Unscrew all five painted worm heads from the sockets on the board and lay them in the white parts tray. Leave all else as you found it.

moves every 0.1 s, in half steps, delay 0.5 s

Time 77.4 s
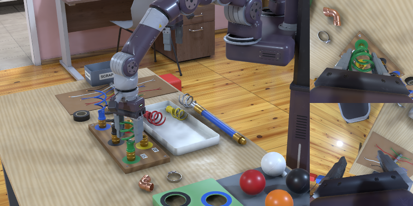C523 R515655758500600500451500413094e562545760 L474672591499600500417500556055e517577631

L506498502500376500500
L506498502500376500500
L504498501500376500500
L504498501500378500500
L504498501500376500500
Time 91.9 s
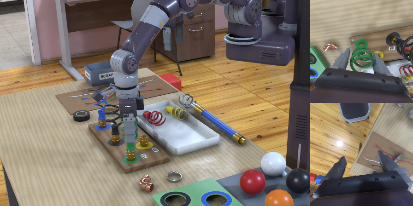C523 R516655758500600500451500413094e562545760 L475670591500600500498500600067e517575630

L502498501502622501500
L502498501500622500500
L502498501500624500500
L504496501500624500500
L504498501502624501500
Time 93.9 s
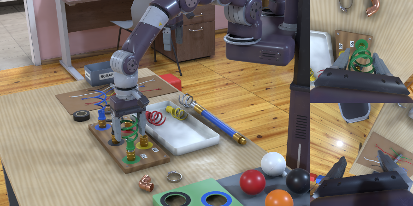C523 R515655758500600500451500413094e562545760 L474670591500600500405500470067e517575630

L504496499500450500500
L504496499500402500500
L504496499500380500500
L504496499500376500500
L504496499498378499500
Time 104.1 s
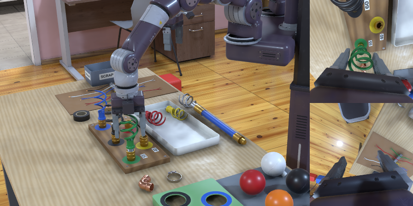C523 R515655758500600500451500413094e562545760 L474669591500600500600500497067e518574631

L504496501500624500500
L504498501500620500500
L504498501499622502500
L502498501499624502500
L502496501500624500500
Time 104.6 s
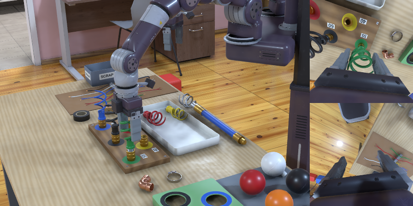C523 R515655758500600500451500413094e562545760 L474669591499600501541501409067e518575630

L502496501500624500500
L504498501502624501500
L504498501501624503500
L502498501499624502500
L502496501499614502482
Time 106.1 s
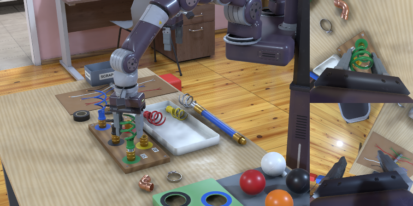C523 R515655758500600500451500413094e562545760 L474669591499600500402499521055e518574631

L504496499501376498500
L504496499501376498500
L504496499501376498500
L504496499501376498500
L504496499500376500500
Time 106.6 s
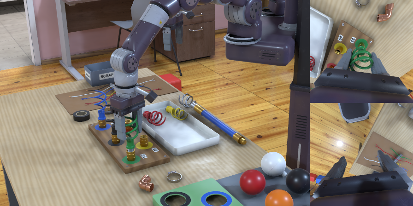C523 R515655758500600500451500413094e562545760 L474669591499600500438499422055e518574631

L504496499500374500500
L504496499500372500500
L504496499500374500500
L504496499498378499500
L504496499498376499500
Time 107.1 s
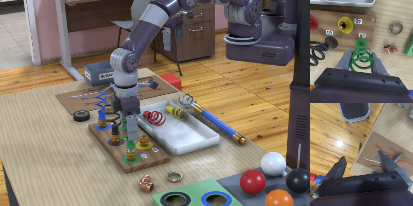C523 R515655758500600500451500413094e562545760 L474669591500600500542500409055e518574631

L504496499501374498500
L504496499501376498500
L506494500501374498500
L506494500499376497500
L506492500501376498500
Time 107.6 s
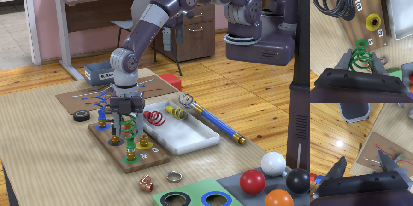C523 R515655758500600500451500413094e562545760 L474669591499600500600501498055e518574631

L506492500501376498500
L506490500500374500500
L504490499500384500500
L504492499500426500500
L502494501500472500500
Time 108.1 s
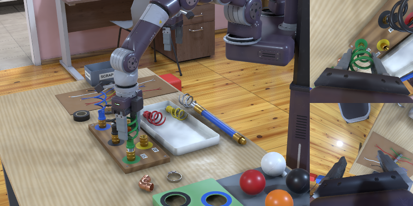C523 R515655758501600500451500413094e562545760 L474669591499600500545500589055e518574631

hold
hold
L502482501498508499500
L506468506500516500500
L520454541503538503500
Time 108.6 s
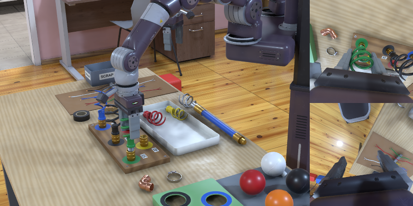C523 R515655758500600500451500413094e562545760 L475668591499600500454499589055e518573631

L538452579510558508500
L553466609518570515500
L564488622529572521500
L569502624536572530500
L570506622541570540500
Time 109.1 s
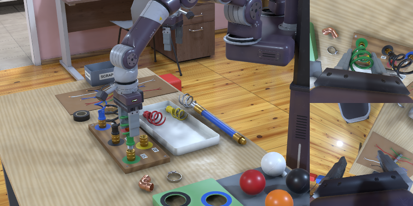C523 R515655758500600500451500413094e562545760 L474665591499600500454500589055e518571631

L572510622542568549500
Re500502500 L572514622540566554500e544524488
L569518624534562560500
L566530622528558565500
L549566591519552562500
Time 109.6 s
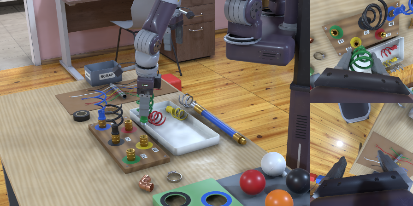C523 R515655758501600500451500413094e562545760 L487660618488597520513481597055e529554639

L531600551511544555500
L516588520507526536500e489608454
L508552507501510515500e491558471
L505520504
L505504504499502502500
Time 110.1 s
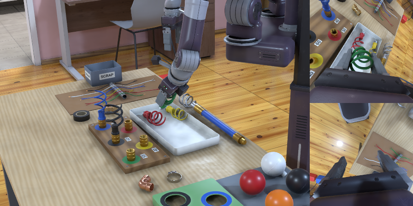C523 R515655758500600500451500413094e562545760 L503665649468574560574480564055e539560636

hold
L502498501500500500500
L502500501500500500513
hold
L503498499
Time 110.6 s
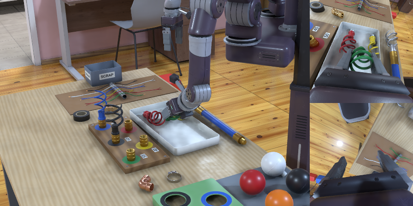C523 R515655758500600500451500413094e562546760 L507683656464561570589500546055e537580628

hold
hold
hold
L503494499
L505484498498500499500
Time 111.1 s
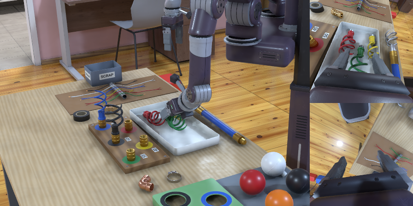C523 R515655758500600500451500413094e562546760 L507683656464561570589500545067e537581628

L507470492494500498500
L506450483485504499500
L500434475475514506500
L483432469457538519500
L466440465443562531500
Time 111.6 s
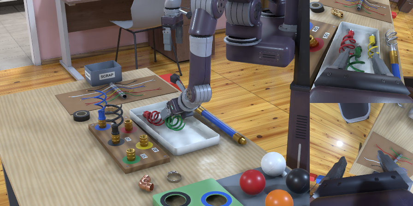C523 R515655758500600500451500413094e562546760 L507683655464561570589500545067e537581627

L450446461435580535500
L444450459434588530504
L443452457437592523500
L443452457439598517505
L441454456446598509500
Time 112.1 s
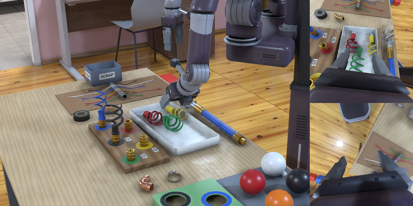C523 R515655758500600500451500413094e562546760 L508672651467570563592509539067e539564634

L435458454450602504500
L433470456460602499500
L428482456469604498503
L428492458482602498500
L427500460489602501500
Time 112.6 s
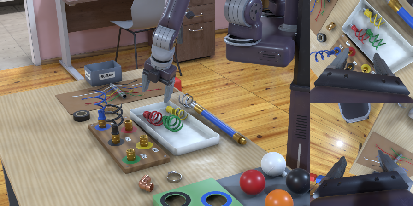C523 R515655758500600500451500413094e562546760 L493657639486594529578529445074e535549650

L432506464496604501500
Re498502499 L441514469497604501500e451540477
L460524480499602502500e462534481
L481536489501604503500e475534487
L497542497501602503500e484532490
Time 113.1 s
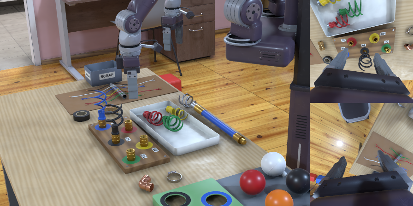C523 R515655758500600500451500413094e562546760 L474650628499600502498502400077e524552654

L504544499501604503500e490530492
L504542501499602502500e489528494
L504544501500604500500e489530494
L502540501500602500500e489528494
L504540501502600501500e489528494
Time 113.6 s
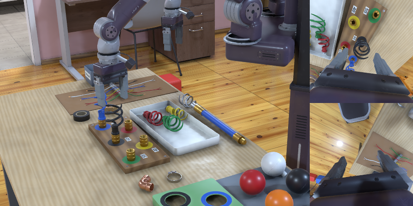C523 R515655758500600500451500413094e562546760 L460655621500600500417500444077e513562649

L504530501501586503500
L504520501499566502500
L504508501499536502500
hold
hold
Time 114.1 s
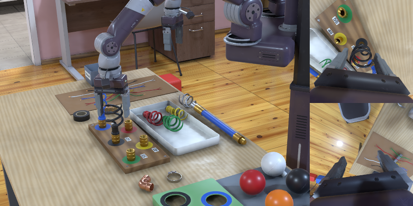C523 R515655758500600500451500413094e562546760 L460667620500600500406500534077e510570647

hold
L504498501500500500460
L506500502500500500460
L506500502500496500467
L506498500500484500500
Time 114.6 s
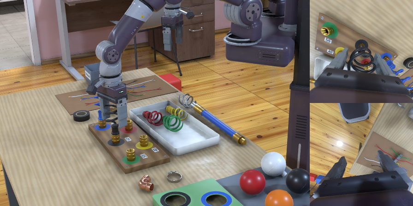C523 R515655758500600500451500413094e562546760 L460672620499600500434500575077e509573647

L506498500500444500500
L506498500500402500500
L506498500500380500500
L506498500500374500500
L506498500498376499500
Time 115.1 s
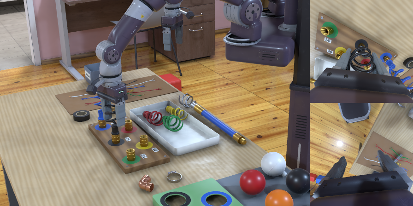C523 R515655758500600500451500413094e562546760 L460672621500600500433500574059e509572647

L506498500499376497500
L506498500501376498500
L506498500501378498500
L506498500501378498500
L506498500501374498500
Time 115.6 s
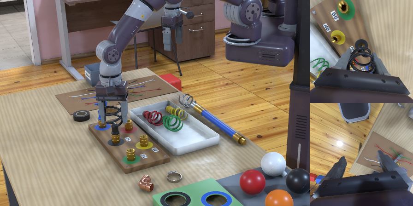C523 R515655758500600500451500413094e562546760 L460672621499600500400499503059e510572647

L506498500501374498500
L506498500501378498500
L506498500500378500500
L506498500500376500500
L506498500501376498500
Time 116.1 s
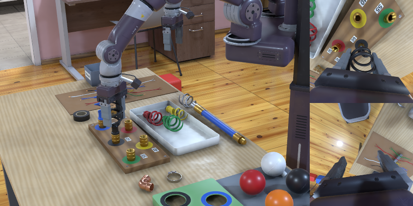C523 R515655758500600500451500413094e562546760 L460672621499600500453500412059e510572647

L506498500499378497500
L506498500499376497500
L506498500498374499500
L506496500498374499500
L506496500499376497500
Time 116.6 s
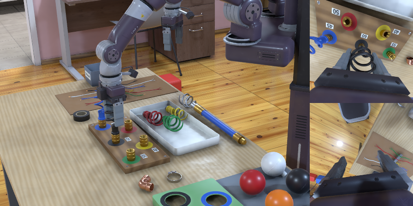C523 R515655758500600500451500413094e562546760 L460672621499600500559501419059e510572647

L506494500501378498500
L506494500501376498500
L506492500501376498500
L506492500501384498500
L506492500501426498500
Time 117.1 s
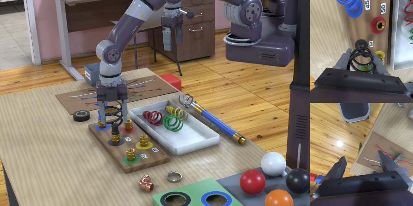C523 R515655758500600500451500413094e562546760 L460671621499600500598501518059e510572647

L506492500501470498500
hold
hold
L506496500500500500513
L506498500500508500500
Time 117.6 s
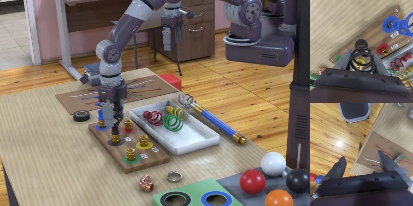C523 R515655758501600500451500413094e562546760 L460671621499600500530500595059e510572647

L504500499500550500500
L502500501500594500500
L499498502502616501500
L501496503502622501500
L502498501500622500500
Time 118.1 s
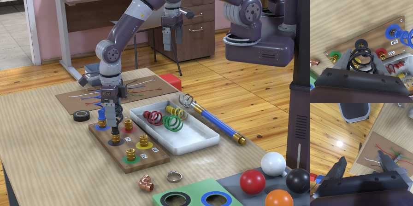C523 R515655758500600500451500413094e562546760 L460671621500600500518500598059e510572647

L503498499500624500500
L504496501500622500500
L502496501502622501500
L502498501502624501500
L504498501500622500500
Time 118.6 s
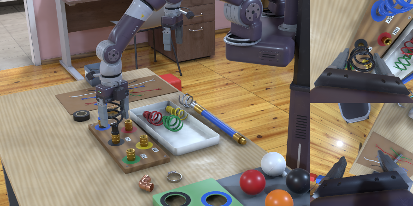C523 R515655758501600500451500413094e562546760 L461672621500600500582500557072e509572647

L504496501500622500500
L502496501500622500500
L502498501500624500500
L502498501500622500500
L504498501502622501500
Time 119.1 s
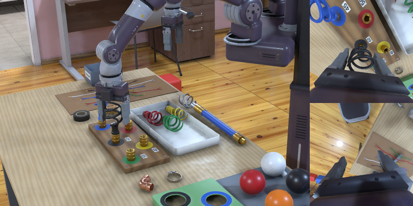C523 R515655758500600500451500413094e562546760 L461672620500600500587500450072e509572647

L504498501502622501500
L504498501500622500500
L502496501500622500500
L502496501500622500500
L502498501500622500500
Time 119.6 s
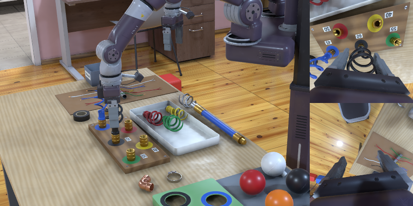C523 R515655758500600500451500413094e562546760 L461672621500600500493500400072e509572647

L504498501502622501500
L504498499502622501500
L503496499501622503500
L502496501501612503482
L502498501500570500500
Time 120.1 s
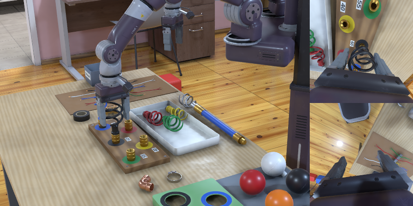C523 R515655758500600500451500413094e562546760 L461671621500600500407500463072e509572647

L504498501500514500500
L504498499500450500500
L504498499498402499500
L504498499498378499493
L504498499498374499504
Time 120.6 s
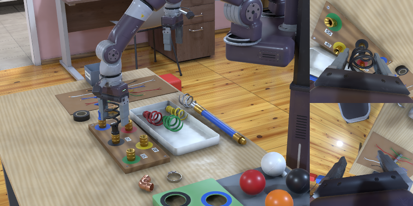C523 R515655758500600500451500413094e562546760 L461671620500600500424500565067e509572647

L504498499498378499500
L506498500498376499500
L506498500499376497500
L506498500501374498500
L506498500501374498500
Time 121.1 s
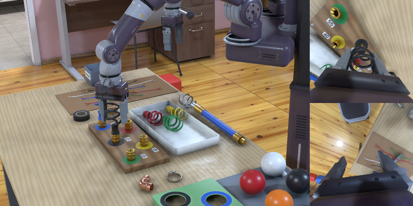C523 R515655758500600500451500413094e562546760 L460671621499600500403499524059e509572647

L506498500501376498500
L506498500501378498500
L506498500501374498500
L506498500501374498500
L504498499500376500500
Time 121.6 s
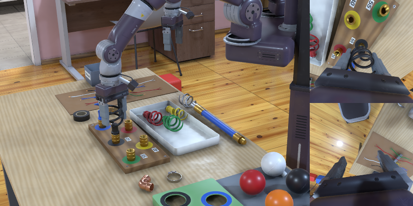C523 R515655758500600500451500413094e562546760 L460671621499600500435499424059e509572647

L504498499500376500500
L504498499500376500500
L504496499498376499500
L504496499498376499500
L504496499499376497500
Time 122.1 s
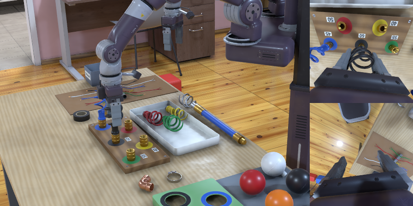C523 R515655758500600500451500413094e562546760 L460671621500600500539500408059e509572647

L506494500499374497500
L507492498499374497500
L507492498499374497500
L506492500499374497500
L506490500501384498500
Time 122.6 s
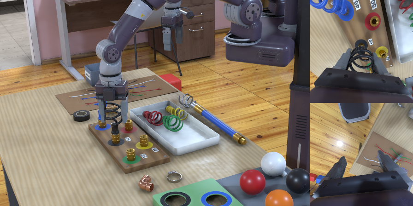C523 R515655758500600500451500413094e562546760 L460671621499600500600501494059e509571647

L506490500500426500500
L506492500500472500500
hold
hold
L506494500501498498513
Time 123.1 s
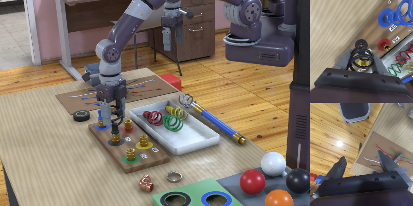C523 R515655758501600500451500413094e562546760 L460671621499600500548500587059e509571647

L506498500501506498500
L504500499500548500500
L502500501500594500500
L500498500500616500500
L502498501502622501500
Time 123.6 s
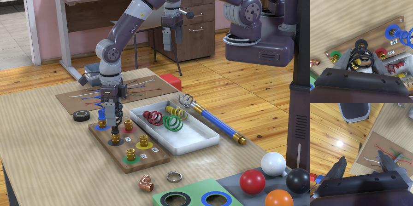C523 R515655758500600500451500413094e562545760 L460671621499600500518500598059e510571647

L504498501502624501500
L504496501502622501500
L502496501502620501500
L502496501502622501500
L502498501500622500500
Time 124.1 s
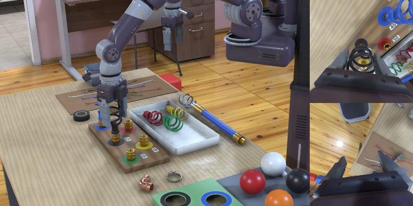C523 R515655758500600500451500413094e562546760 L461671620500600500567500574072e509572647

L502498501499622502500
L504498501502624501500
L504496501502624501500
L502496501500624500500
L502498501500622500500
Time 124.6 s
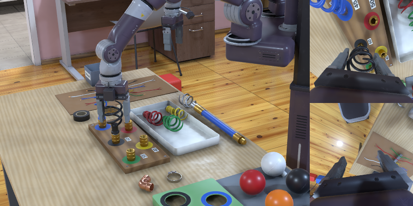C523 R515655758500600500451500413094e562546760 L461671620500600500596500471072e509572647

L502498501500622500500
L504498501502622501500
L504496501502622501500
L502496501499622502500
L502498501499622502500
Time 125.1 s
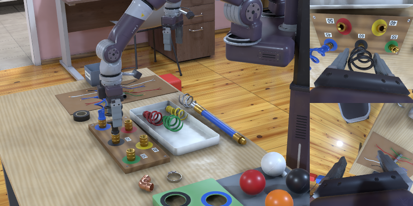C523 R515655758500600500451500413094e562546760 L461671620500600500516500401072e509571647

L504498501500622500500
L502496501500622500500
L502496501502622501500
L502498501502622501500
L504498499500614500482
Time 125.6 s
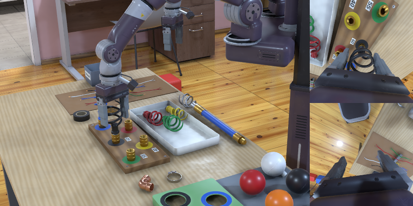C523 R515655758500600500451500413094e562546760 L461671620500600500418500442072e509571647

L504498501499570502500
L504498499500514500500
L506496500500450500500
L504496499500404500493
L504496499500380500504
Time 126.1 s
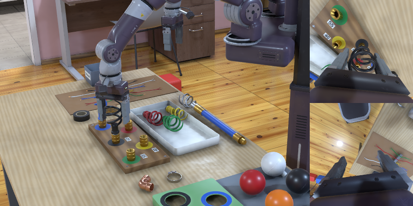C523 R515655758500600500451500413094e562546760 L461671621500600500412500548072e509572647

L504496499498376499500
L504496499498376499500
L506496500498376499500
L506496500500376500500
L506496500500376500500
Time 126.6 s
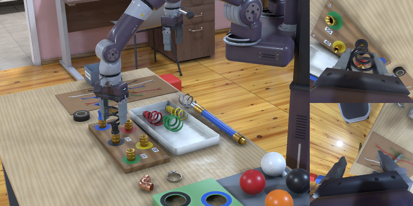C523 R515655758500600500451500413094e562546760 L460671621500600500410500544060e509571647

L506496500500374500500
L506496500500374500500
L506496500500376500500
L506496500500376500500
L506496500499374497500
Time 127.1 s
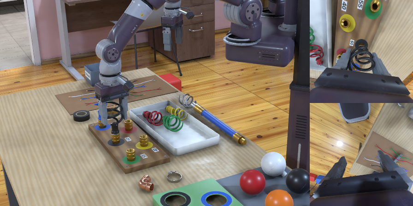C523 R515655758500600500451500413094e562546760 L460671621500600500414500449060e509571647

L506496500499374497500
L506496500498376499500
L504496499498378499500
L504496499498376499500
L506496500498374499500
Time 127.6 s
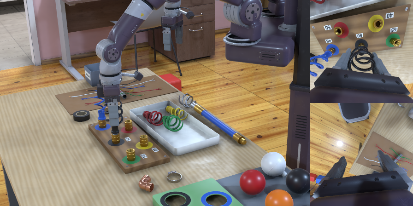C523 R515655758500600500451500413094e562546760 L460671621499600500519500402060e509571647

L506494500498376499500
L506494500498376499500
L506492500499376497500
L506492500501374498500
L506490500500376500500
